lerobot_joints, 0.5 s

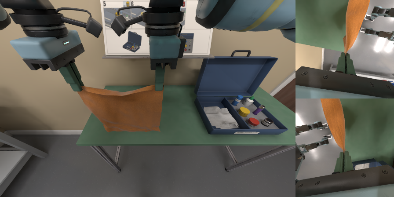R joints 146 16 -82 93 116 -104 -9, 437 -30 296, -2 -3 -100, 100 1 -2, 2. L joints 150 42 -88 107 118 -106 -21, 437 193 294, -2 4 -100, -100 1 2, 2. Torso joints 342. Base. Head 0 44. Camera 218 0 457, 72 0 -69, 0 -100 0
{"right_j1.pos": 146.4, "right_j2.pos": 15.8, "right_j3.pos": -82.3, "right_j4.pos": 93.2, "right_j5.pos": 116.0, "right_j6.pos": -104.1, "right_j7.pos": -8.6, "right_grip.pos": 2, "left_j1.pos": 150.5, "left_j2.pos": 41.8, "left_j3.pos": -87.6, "left_j4.pos": 106.7, "left_j5.pos": 117.8, "left_j6.pos": -106.1, "left_j7.pos": -21.5, "left_grip.pos": 2, "t1.pos": 342.4, "forward.pos": 0.0, "left.pos": 0.0, "turn_left.pos": 0.0, "pan.pos": 0.1, "tilt.pos": 44.0}

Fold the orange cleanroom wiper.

{"right_j1.pos": 146.4, "right_j2.pos": 16.0, "right_j3.pos": -82.2, "right_j4.pos": 93.3, "right_j5.pos": 116.0, "right_j6.pos": -104.0, "right_j7.pos": -8.6, "right_grip.pos": 3, "left_j1.pos": 150.5, "left_j2.pos": 41.6, "left_j3.pos": -87.7, "left_j4.pos": 106.6, "left_j5.pos": 117.8, "left_j6.pos": -106.1, "left_j7.pos": -21.4, "left_grip.pos": 3, "t1.pos": 342.4, "forward.pos": 0.0, "left.pos": -17.6, "turn_left.pos": 0.0, "pan.pos": 0.1, "tilt.pos": 44.0}
